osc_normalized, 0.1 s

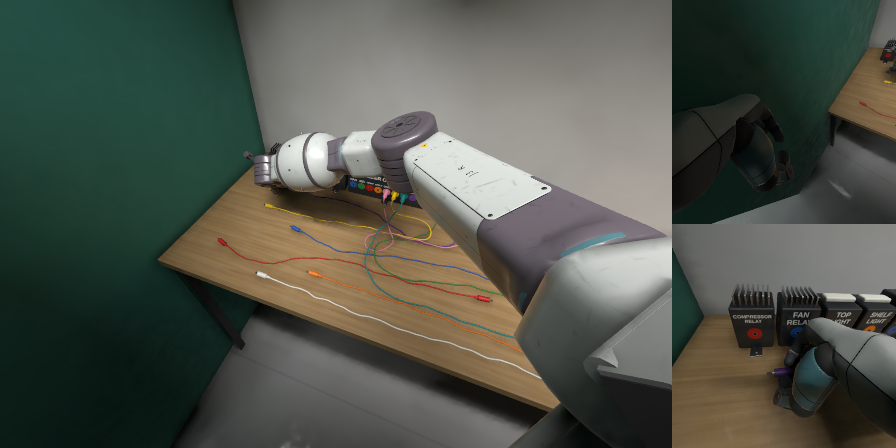R 989 -222 -1, 40 15 -90, 33 -95 -1, 9, tips 24 37 132, 26 79 135, 9 54 93. L 537 418 440, -14 -17 -98, -97 -19 17, 6, tips 24 -39 133, 26 -78 135, 9 -54 93. Base. Head -27 47. Camera 179 -36 656, 61 -31 -73, -45 -89 0

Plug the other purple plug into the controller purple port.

[0.000, 0.000, 0.000, 0.000, 0.000, 0.000, 0.97, 0.000, 0.009, 0.000, 0.003, -0.009, 0.000, 0.000, 0.000, 0.000, 0.000, 0.000, 0.000, 0.000, 0.000, 0.000, 0.89, 0.000, 0.000, 0.000, 0.000, 0.000, 0.000, 0.000, 0.000, 0.000, 0.000, 0.000, 0.000, 0.000, 0.000]
